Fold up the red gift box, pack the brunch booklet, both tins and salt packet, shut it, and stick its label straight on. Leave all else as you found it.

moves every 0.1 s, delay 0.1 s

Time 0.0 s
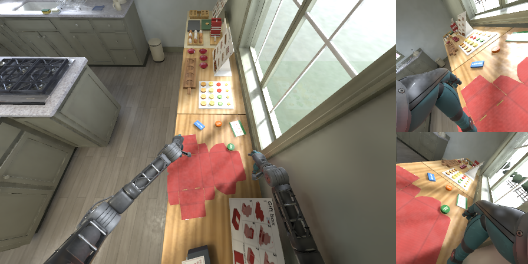C563 R579695298501600501502499600096t515488623i521606624m504606625r487607622e591640184 L471700326501600501498501400096t515512623i521394624m504394625r487393622e411640232 E501562

hold
R486498492499499500500 L499497486
R465495479499498500500 L498493464
R448493469498496500500 L495491447499501500500
R443491467496494499500 L495489442498502500500
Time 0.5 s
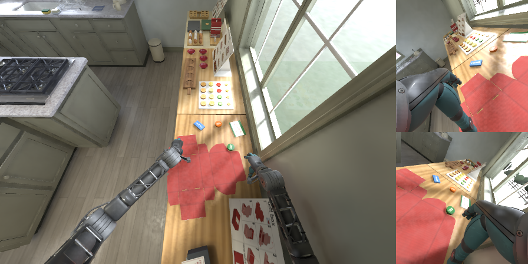C563 R569693292501600499499501600096t515488623i521606624m504606625r487607622e588641180 L471698316501600501498501400096t515512623i521394624m504394625r487393622e408641227 E501562

R443489470496492499500 L497487443498502501500e475495467
R443489469495492500500 L497487443497502501500e475493469
R443489468495492500500 L496488442497502500500e476491469
R442489468496492500500 L496488442497502500500
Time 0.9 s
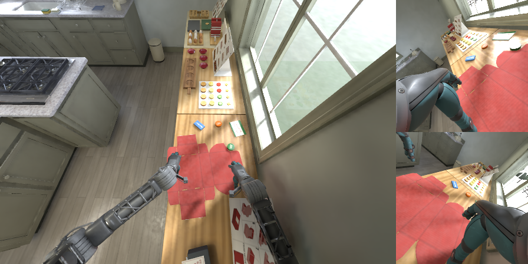C563 R544689278502600493488507599096t515488623i521606624m504606625r487607622e580641173 L469692291500600498495498400096t515512623i521394624m504394625r487393622e397639212 E501562

R443490466496492500500e483500492 L495487443497503501500
R445491464495493500500e493500497 L493487443497503501500
R449494462495493500500e493499496 L490489445497502500500
R452496461496493500500e495500498 L488491447497502500500
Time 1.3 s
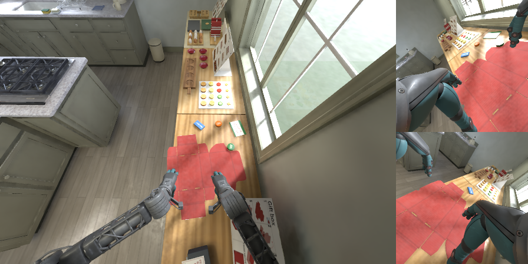C563 R520685262504599487478514596096t515488623i521606624m504606625r487607622e573641170 L466686266499600494491494401096t515512623i521394624m504394625r487393622e387633198 E501562

R464498470497494500500e502501504 L490494462
R485499488e504501505 L496497484499501500500
hold
hold
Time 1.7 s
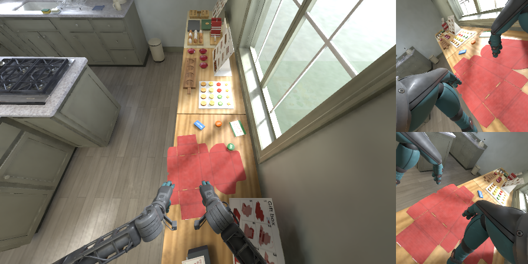C563 R508684252505599484471517594096t515488623i521606624m504606625r487607622e573641170 L463684253500600492489492401096t515512623i521394624m504394625r487393622e379625190 E501562

hold
hold
R500500500
B502500496
B505500489
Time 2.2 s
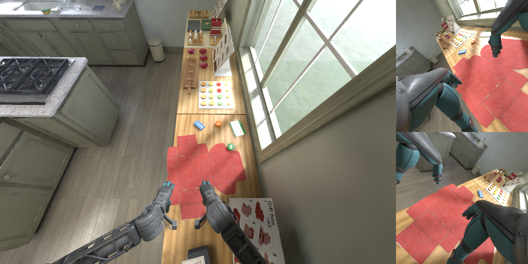C563 R508684252505599484471517594096t515488623i521606624m504606625r487607622e573641170 L463684253499600492489492401096t515512623i521394624m504394625r487393622e379625190 E501562

B508500482
B511500475
B515501467
B518501460
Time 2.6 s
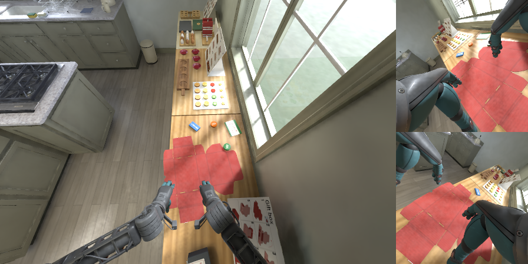C563 R510685254505599484473517595096t515488623i521606624m504606625r487607622e574643171 L466685256499600492488492401096t515512623i521394624m504394625r487393622e381626193 E501562

B521501455
B524503449
B528505443
B531506438
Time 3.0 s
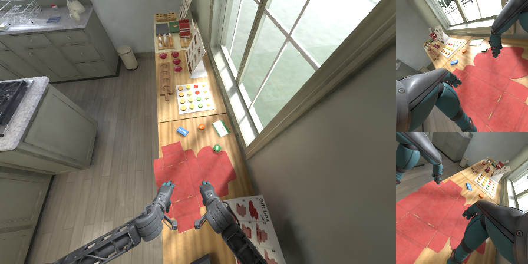C562 R509683261504599484474517595096t515488623i521606624m504606625r487607622e572640177 L464683264499600492486492401096t515512623i521394624m504394625r487393622e378624200 E501562

B534508433
B536511429
B538513425
B539516422
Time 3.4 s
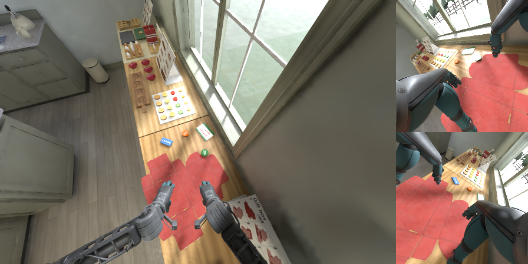C562 R511682258504599484475517595096t515488623i521606624m504606625r487607622e574639173 L466682260499600492486492401096t515512623i521394624m504394625r487393622e380623195 E501562

B540520420
B540523418
B540525416
B538528416
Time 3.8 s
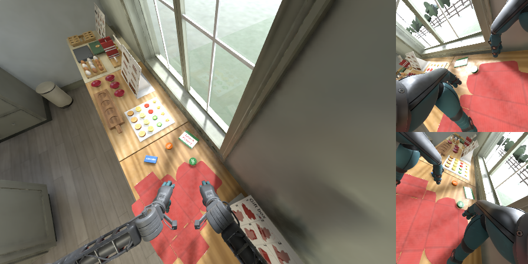C563 R513686258505599484472517595096t515488623i521606624m504606625r487607622e579643175 L468686259499600492488492401096t515512623i521394624m504394625r487393622e385627192 E501562

B536531416
B534532417
B531533418
B527534420
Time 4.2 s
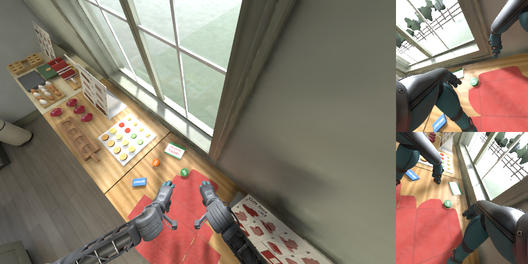C562 R515685254504599484474517595096t515488623i521606624m504606625r487607622e579642170 L470685257499600492486492401096t515512623i521394624m504394625r487393622e386626191 E501562

B524534423
B521533426
B517532429
L500500499 B514530433
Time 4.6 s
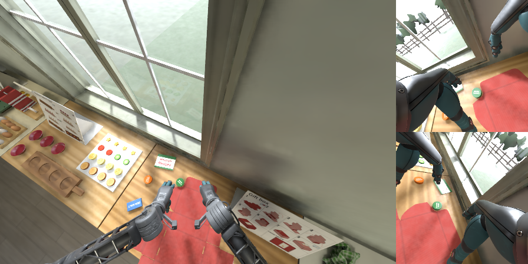C562 R515686257504599484474517595096t515488623i521606624m504606625r487607622e580643174 L471686259499600492487492401096t515512623i521394624m504394625r487393622e387627195 E501562

B512528438
B509525444
B506522450
B505520456
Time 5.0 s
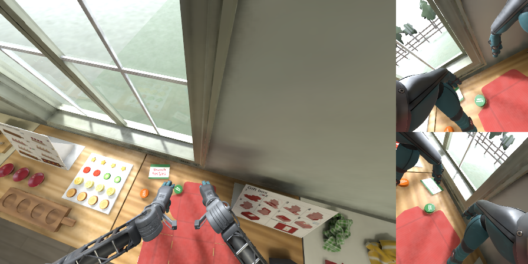C562 R511684253504599484475517595096t515488623i521606624m504606625r487607622e573642168 L466684256499600492486491401096t515512623i521394624m504394625r487393622e380625196 E501562

B504517462
B503513468
B501510475
B500507482
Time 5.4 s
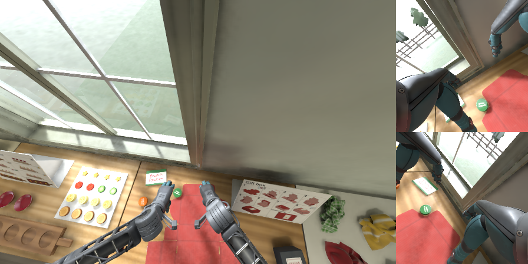C562 R511687254505599484472517595096t515488623i521606624m504606625r487607622e575644171 L466687255499600492488492401096t515512623i521394624m504394625r487393622e382628192 E501562

B501504490
hold
hold
hold
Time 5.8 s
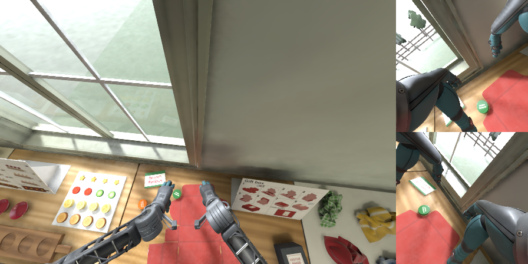C562 R511687254505599484471517594096t515488623i521606624m504606625r487607622e575644171 L466687254499600492489492401096t515512623i521394624m504394625r487393622e381628192 E501562

hold
hold
hold
E500503
E498514
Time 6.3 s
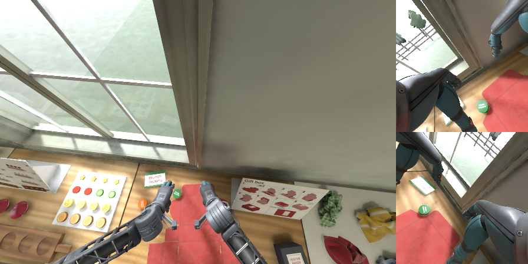C562 R511687254505599484471517594096t515488623i521606624m504606625r487607622e575644171 L466687254499600492489492401096t515512623i521394624m504394625r487393622e381628192 E501562

E495526
E495527
hold
hold
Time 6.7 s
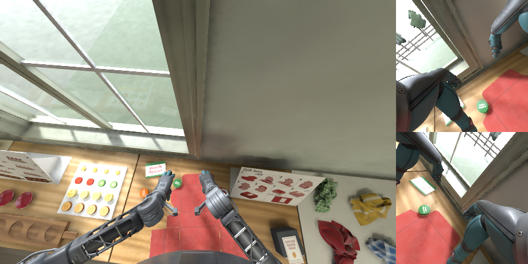C566 R510686255505599484470517594096t515488623i521606624m504606625r487607622e576643173 L465686255500600492490492401096t515512623i521394624m504394625r487393622e382627192 E500567

hold
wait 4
Lm500501500
Li498500500m500515500r500508501
Li496500500m500547485r500538496
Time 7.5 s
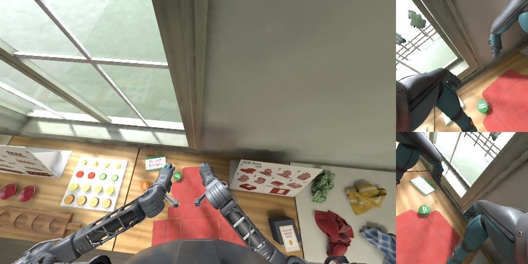C569 R508683255505599484470517594096t515488623i521606624m504606625r487607622e574640174 L463683255500600492491492401096t515512623i521394624m504394625r487393622e380624191 E500569

Li495500500m501554465r502563471
Lm502540454r502552450
Li498500500m502516466r503525455
Lr501504474
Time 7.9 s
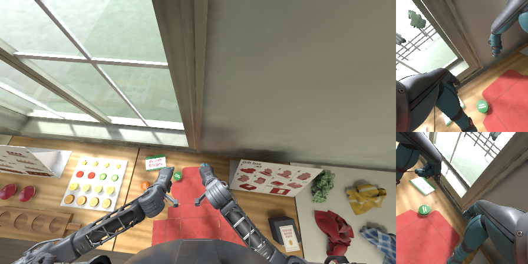C569 R508683255505599484470517594096t515488623i521606624m504606625r487607622e574640174 L463683255500600492491492401074t515512623i516396624m505452591r489456593e380624191 E500569

Lm501501494
Lr500499496
hold
R498501501502498500500e505500503 Lr500500499
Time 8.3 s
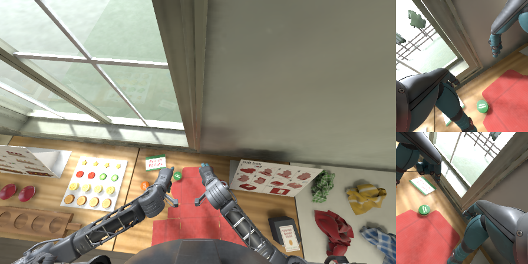C569 R508683255505599484470517594096t515488623i521606624m504606625r487607622e574640174 L463683255500600492491492401072t515512623i515394624m507456574r490460567e380624191 E500569

R494502503506495501500e513500508
R491504504509492502500e522500514
R489507502511489502500e530499519
R489511499512487503500e536496523
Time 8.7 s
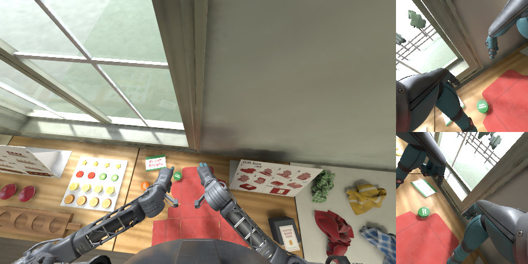C569 R506684257505600492463509592096t515488623i521606624m504606625r487607622e579640177 L463683255500600492491492401072t515512623i515394624m507456574r490460566e380624191 E500569

R491514494512485504500e540493526
R496517489511483504500e543489528
R503521484508482504500e543484528
R509523481505482504500e540481526
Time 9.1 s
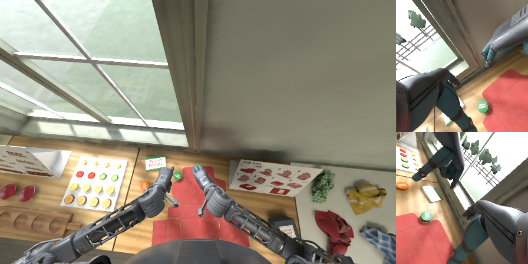C569 R502690255500599510443492582096t515488623i521606624m504606625r487607622e596637188 L463683255500600492491492401072t515512623i515394624m507456574r490460566e380624191 E500569

R515522480503484503500e536480524
R518520481501487502500e530480520
R517517484500490501500e523483515
R513512488499493501500e515487510
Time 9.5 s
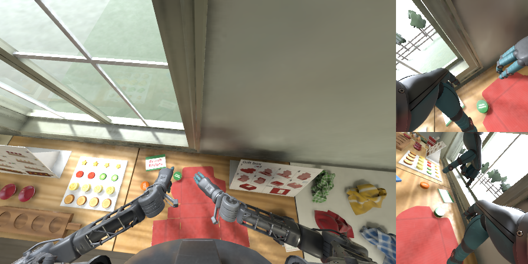C569 R507699247493599515426485566096t515488623i521606624m504606625r487607622e611629198 L463683255500600492491492401072t515512623i515394624m507456574r490460566e380624191 E500569

R508506493499496500500e509493506
hold
R500500500
hold
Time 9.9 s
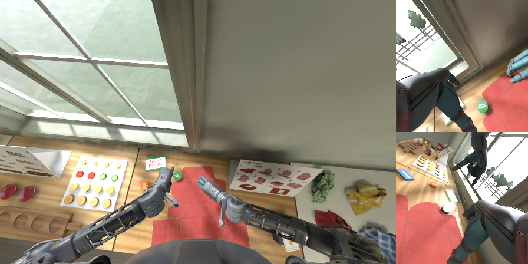C569 R511702243492599514422485561096t515488623i521606624m504606625r487607622e616625201 L463683255500600492491492401072t515512623i515394624m507456574r490460566e380624191 E500569

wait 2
R498501499500499500500
R495503496500498501500e499501506
R491504494499496501500e498502513
R489506492499493500500e497503518
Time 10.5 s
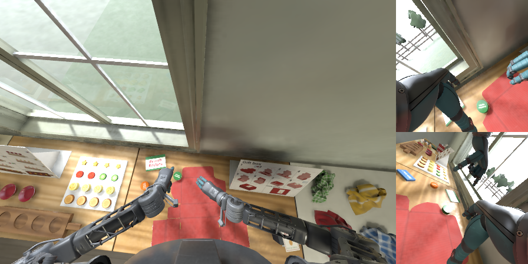C569 R510703243491599513421485559096t515488623i521606624m504606625r487607622e615626202 L463683255500600492491492401072t515512623i515394624m507456574r490460566e380624191 E500569

R489510489499491500500e496503523
R490513486498490499500e495502527
R493514486499489498500e495501530
R497516487499488497500e495499533
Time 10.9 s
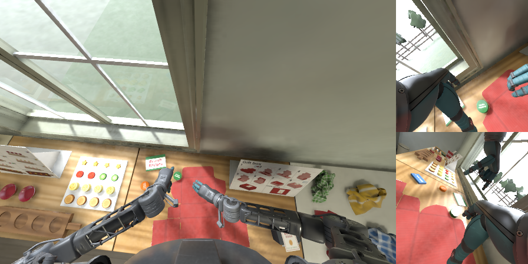C569 R505707238490599510414486550096t515488623i521606624m504606625r487607622e614627211 L463683255500600492491492401072t515512623i515394624m507456574r490460566e380624191 E500569

R504519488499488496500e495497534
R509519491499489495500e495494532
R513519493500490494500e496493530
R515517496500491494500e496493526
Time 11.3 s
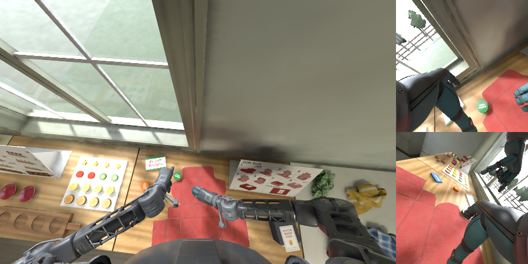C569 R506714233494600508406492534096t515488623i521606624m504606625r487607622e612626225 L463683255500600492491492401072t515512623i515394624m507456574r490460566e380624191 E500569

R515514499500492495500e497493521
R513510500500494496500e498494516
R508506500500497497500e499496510
R504503500e499499505
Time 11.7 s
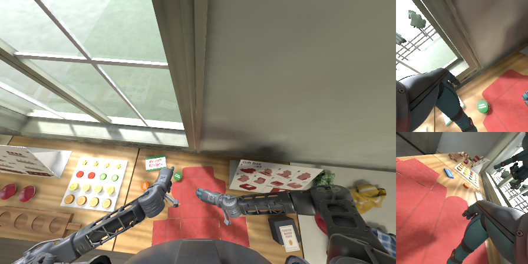C569 R513721232501600508403499523096t515488623i521606624m504606625r487607622e611623234 L463683255500600492491492401072t515512623i515394624m507456574r490460566e380624191 E500569

hold
hold
hold
hold
L501502501
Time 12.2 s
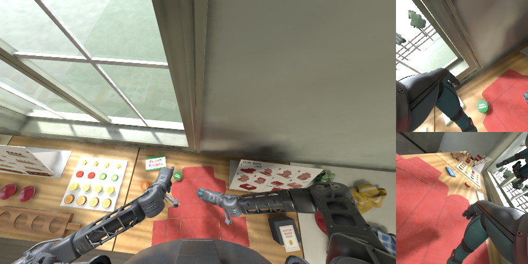C569 R514721232502600508403500523096t515488623i521606624m504606625r487607622e610622235 L463683255500600492491492401072t515512623i515394624m507456574r490460566e380624191 E500569

L502507503500499500500
L506515506500497500500
L510524508500496500500
L515531510500495500500e523519505
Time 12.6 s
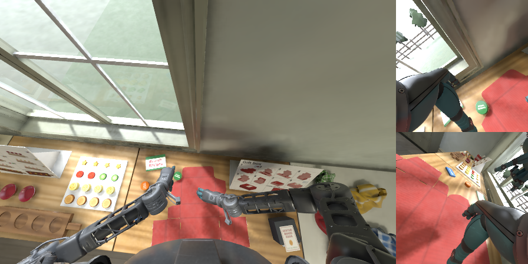C569 R514721232502600508403500523096t515488623i521606624m504606625r487607622e610622235 L465687257500600491494491401072t515512623i515394624m507456574r490460566e383626191 E500569

L520536512499495500500e528522508
L525538514500495500500e534524509
L530539512500495500500e538523510
L535537511e540521512
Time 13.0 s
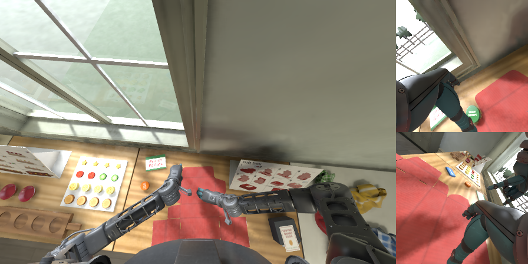C569 R514721232502600508403500523096t515488623i521606624m504606625r487607622e610622235 L476706263500600491502491400072t515512623i515394624m507456574r490460566e399638195 E500569

L537533511500498500500e540519513
L537529509e539515513
L536523507e535511513
L531517506e530508511
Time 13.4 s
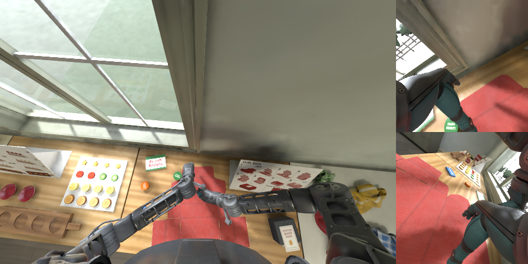C569 R514721232502600508403500523096t515488623i521606624m504606625r487607622e610623235 L490717266500600490504490401072t515512623i515394624m507456574r490460566e412644200 E500569

L524512505501500500500e523506509
L516508503
L508504501
hold
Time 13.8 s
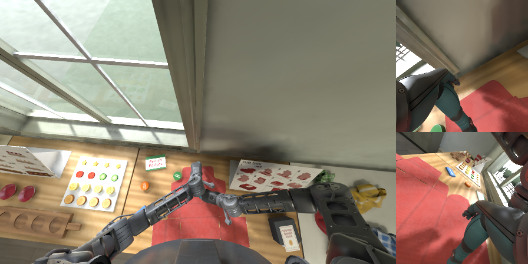C569 R514721232502600508403500523096t515488623i521606624m504606625r487607622e610623235 L500722268500600491504491400072t515512623i515394624m507456574r490460566e423647204 E500569

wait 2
L500500500
R500501500t500510501i500490501m500489500r500489500 L500502501t500490502i500510502
R499503499t500512501i500488501m500488500r500488500 L500505504499500500500t500488502i500511502
R498505499t500514501i500487500m500488500r500489500 L499508506498500500500t500487501i500513500
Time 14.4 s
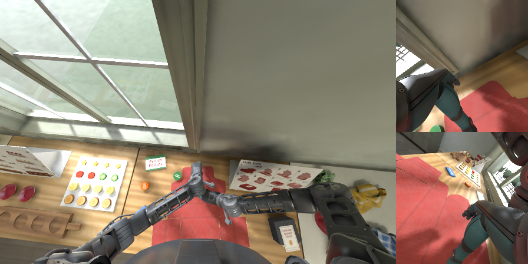C569 R514722232502600508403500523096t515491624i521602625m504603625r488604622e610623235 L500722268500600491504491400068t515510624i515397625m507456574r490460566e424647204 E500569

R498505500t500512500i500489500m500488500r500488500 L499509506t500491497i500511493
R499505500t500512500i500488500m500488500r500488500 L499510506498500499500t500491492i500511488
R500505499t500505500i500495500m500490500r500489500 L500510506t500490485i500504492
R499505500t500504500i500495500m500495500r500495500 L499509507498500500500t500497494i500503492
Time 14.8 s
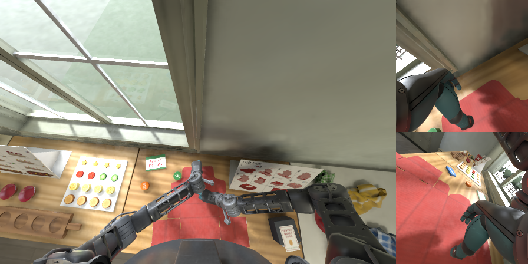C569 R513724232502600508403500523063t515508624i521585625m504586625r488587622e609624235 L500726271501599489504489401043t515494622i515416619m507456574r490460566e425647206 E500569

R499505500t500501500i500499500m500499500r500498500 L499509506t500497493i500502495
R499505500t500510499i500494499m500498499r500499500 L499509505499500500500t500497498i500504498
R499505499t500502500i500498500m500499500 L500508502t500498496i500501499
R498505499t500510499i500493500m500496500 L501506501
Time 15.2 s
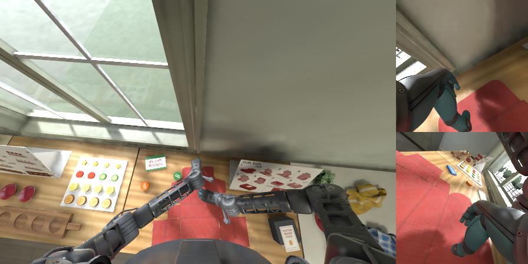C569 R513726232502600508403500523053t515513624i521580625m504581625r488581622e608625234 L499731273501599486504486401034t516487612i516420611m507456574r490460566e427647208 E500569

R499505499t500498500i500502500m500500501 L500506500
R499505499t500497500 L500507500
R499505500m500501500 L500507500
R499505500 L500506500
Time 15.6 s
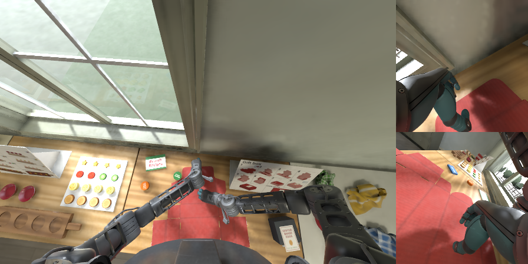C569 R512728231502600508403500523049t515516624i521579625m504580626r488581622e607626233 L500733274501599486504486401034t516487610i516420611m507456574r490460566e429647209 E500569

R499505499 L500506500
R500509499 L500508500
R503517500 L500509500
R506521501 L500511500
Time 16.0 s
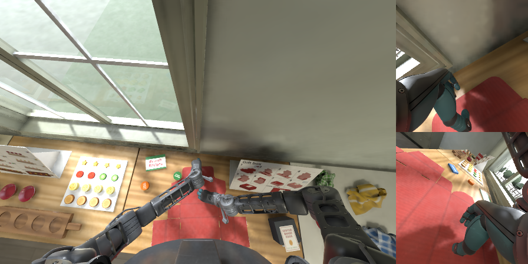C569 R512732231502600508403500523052t515513624i521581625m504580625r488581622e605629231 L500737274501599486504486401034t516487610i516420611m507456574r490460566e430647210 E500569

R508520501 L500512499
R507514501 L500509499
Ri500500501 L500507497
Rt500501501i500500501 L500506496i499496503
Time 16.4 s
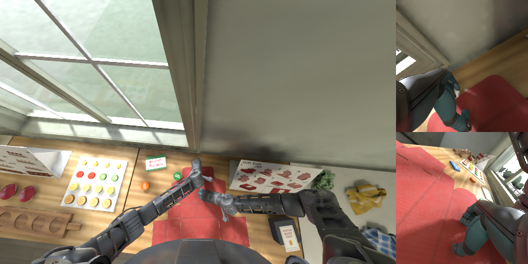C569 R513736231501600508403500522053t515512624i521580625m504580625r488581622e604630230 L500740274501599487504487401032t516487610i516423608m507456574r490460566e432647210 E500569

Li499495504
R507513501t500501501 Li499494504
L500503495i499493504
Ri501500501 L500499494i498492505
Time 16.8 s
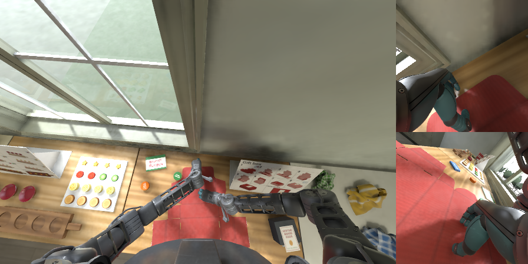C569 R513736231501600507403500522052t515513624i521580625m504580625r488581622e605630230 L500740275501599488504488401032t516487610i516423608m507456574r490460566e432647210 E500569

L500498493i499492504
L500500491499501501500i499493503e496500498
L499502488501501501500e496499497
Rt500500501e496503497 L499503486501500500500
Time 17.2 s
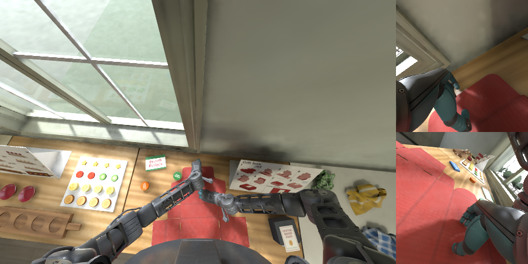C569 R514736231501600507403499522052t515514624i521581625m504580625r488581622e605629230 L500738272500599489503489401037t516487610i514414612m507456574r490460566e430647209 E500569

L499504487500500500500i500501501
Li500504500
Ri500499501 Li501506500
Li501506500
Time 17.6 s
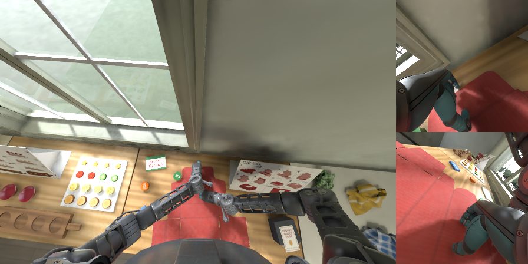C569 R514736231501600507403500523052t515514625i521581625m504580625r488581622e604629231 L500739270501600491503491400037t516487610i514414612m507456574r490460566e429647207 E500569

Li501506500
Rt499500501 Li501505500
L499503495
L499502494498500500500i500504500
Rt499499500i500499500 L500500494494500500500i500504500
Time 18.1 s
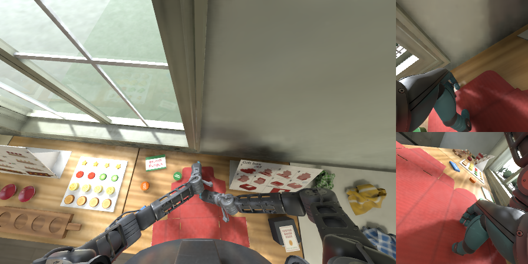C569 R513736231501600507403499522051t515514625i521580626m504580625r488581622e604629231 L500739269501600490503490401035t516487610i515418611m507456574r490460566e429647207 E500569

L500498495491499500500i500505499
L499497495490500500500i501506499
L499497495490500500500i501507499
L499496496490500500500i501509498
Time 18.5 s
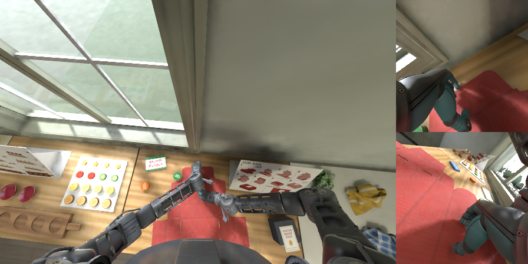C569 R513736231501600507403499522052t515514625i521580626m504580625r488581622e604629231 L500738269501598481503481402036t516487610i515416611m507456574r490460566e429647208 E500569

Ri501499500 L500496495490500500500i500510498
L500495494490500500500i500511498
Rt499499500 L500496494490500500500i501511498
Ri500499500 L500496494490500500500i501512497
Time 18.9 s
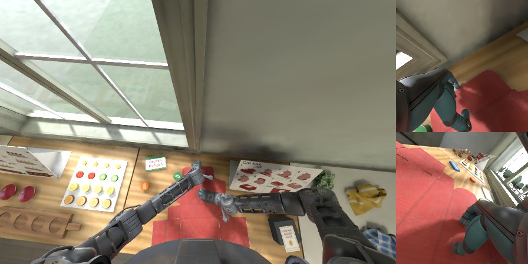C569 R513736231501600507403500522052t515514625i521581625m504580625r488581622e604629231 L500735269501595468503468405036t516487610i515415611m507456574r490460566e430647211 E500569

L500496492491500500500i501513497
Rt499499500 L500495491494500500500i502514497
L500494489498500500500
L501492486502500500500i502515497
